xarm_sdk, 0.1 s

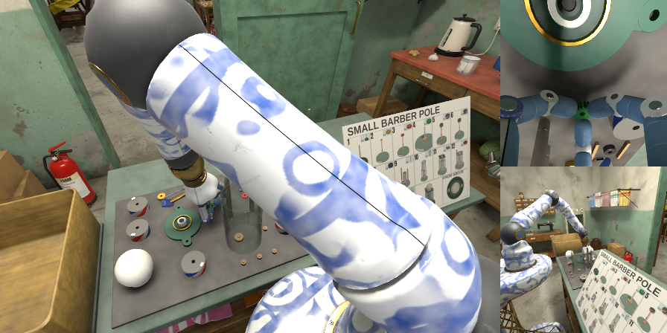R 545 0 24, 9 -23 -97, 78 -58 21, 14, tips 0 -16 132, 12 7 132, -14 7 132. Base. Camera 101 181 589, 61 -44 -66, -59 -80 -1
arm.set_servo_cartesian([545.0, 0.3, 24.2, 167.7, 7.3, 51.7])
arm.set_gripper_position(84)
arm.move_thumb(0.0, -16.0, 131.8)
arm.move_index(11.8, 6.5, 131.8)
arm.move_middle(-13.9, 7.5, 132.3)
base.move(0.0, 0.0, 0.0)

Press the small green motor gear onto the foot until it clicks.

arm.set_servo_cartesian([544.7, 0.2, 71.6, 167.7, 7.3, 51.6])
arm.set_gripper_position(0)
arm.move_thumb(0.0, -12.7, 129.8)
arm.move_index(5.2, 2.7, 127.5)
arm.move_middle(-6.8, 3.7, 127.5)
base.move(-0.2, 0.0, 0.0)
